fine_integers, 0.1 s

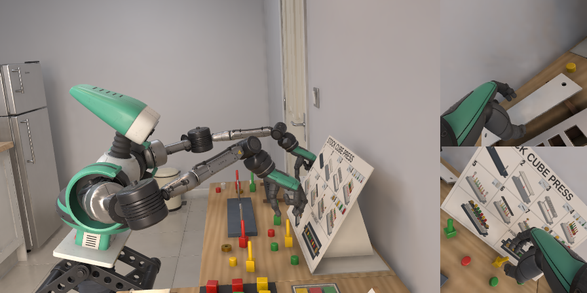R 610 -218 105, 0 0 -100, 100 9 0, 32, tips 15 23 124, 24 70 125, 6 70 125, -10 40 66, -21 39 59. L 757 251 51, 1 0 -100, -100 4 -1, 62, tips 15 -9 125, 24 -85 126, 6 -85 125, -10 -40 66, -22 -39 60. Base. Camera 468 -1352 544, -3 98 -21, 100 1 -7
61007,-21803,10450,-21236,-23137,-54,3195,1521,2330,12443,2364,7026,12540,603,7023,12534,-999,4045,6587,-2094,3881,5937,75703,25135,5061,-21804,22585,-101,6163,1507,-859,12458,2362,-8515,12561,608,-8530,12508,-965,-3988,6630,-2153,-3930,5989,0,0,0

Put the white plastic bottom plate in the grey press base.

61012,-21803,10448,-21236,-23137,-53,3243,1534,2285,12459,2371,7019,12502,600,7043,12541,-1007,4059,6556,-2060,3877,5915,75736,25184,4406,-21804,22588,-97,6226,1492,-859,12452,2372,-8510,12558,604,-8518,12521,-968,-3986,6592,-2141,-3938,5986,0,0,0
